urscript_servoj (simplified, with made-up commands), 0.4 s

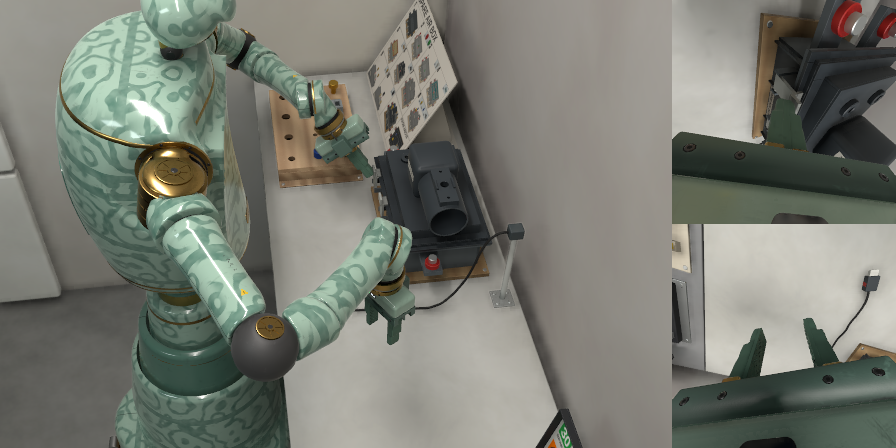R joints 84 68 -91 122 109 -99 51, 385 -309 182, 1 -1 -100, -55 84 -1, 46. L joints 22 48 -47 132 45 -85 -4, 407 168 118, 56 -23 -80, 82 4 57, 0. Torso joints 363. Base. Camera 245 -1230 1397, 5 70 -72, 100 -7 -1
right: servoj([1.4651, 1.1948, -1.5871, 2.1286, 1.9105, -1.7259, 0.8951])
right: rq_move(148)
left: servoj([0.3766, 0.8347, -0.8251, 2.3051, 0.7865, -1.4800, -0.0752])
left: rq_move(255)
set_torso([0.363])
set_base([0.000, 0.000, 0.0000])

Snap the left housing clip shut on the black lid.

right: servoj([1.4651, 1.1925, -1.5871, 2.1253, 1.9116, -1.7263, 0.8942])
left: servoj([0.3655, 0.8442, -0.8199, 2.3165, 0.7641, -1.4719, -0.0711])
left: rq_move(254)
set_base([0.000, 0.000, -0.0013])
